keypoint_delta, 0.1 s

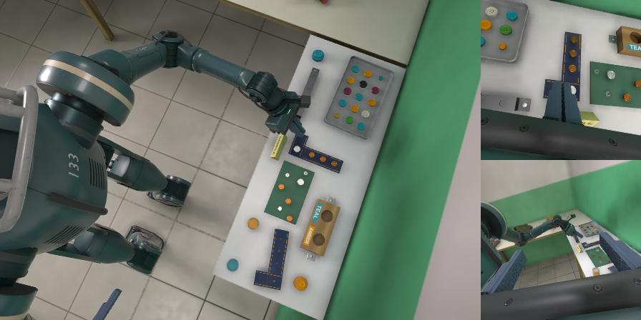R -172 675 -126, 49 8 87, 87 3 -50, 110. L 175 968 310, 57 76 -31, -47 -1 -88, 2. Base. Camera 1847, 0 97 23, 100 0 0

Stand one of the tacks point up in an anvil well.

R500500500 L505504542512501520504501513 B500500500
